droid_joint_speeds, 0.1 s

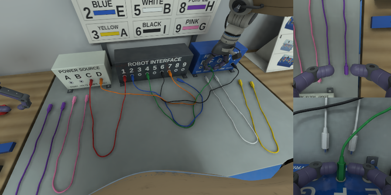R joints 122 30 -139 61 -72 37 27, 496 -417 45, 0 0 -100, 1 100 0, 13, tips 0 -15 130, 0 15 131. L joints 149 45 -128 117 -78 34 62, 346 340 125, 0 0 -100, 0 100 0, 23, tips 0 20 131, 0 -19 131. Torso joints 375. Base. Camera 110 -13 414, 59 -11 -80, -18 -98 0

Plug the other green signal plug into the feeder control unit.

[0.13, 0.38, 0.44, 0.90, -0.14, -0.51, 0.79, 0.81, 0.000, 0.000, 0.000, 0.000, 0.000, 0.000, 0.00, 0.00, 0.00, 0.00, 0.00, 0.00, 0.00, 0.82, 0.000, 0.000, 0.000, 0.000, 0.000, 0.000, 0.000, 0.000, 0.000, 0.00]
